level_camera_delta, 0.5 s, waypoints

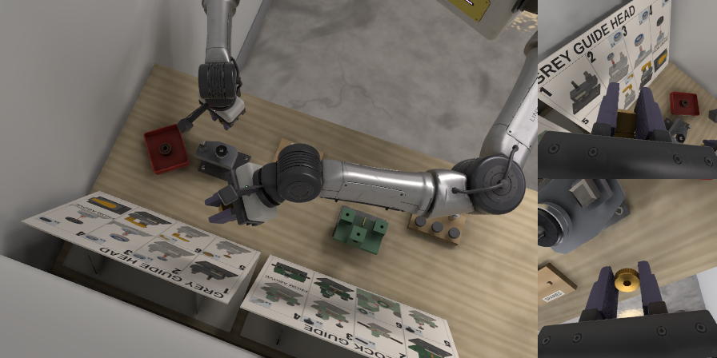R -110 1150 540, 0 100 0, -77 0 64, 27. L -94 916 249, -81 56 -21, -25 0 97, 22. Camera 1237, 0 95 32, 100 0 0

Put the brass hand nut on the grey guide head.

R496456419501492500473 L500500500500500500479
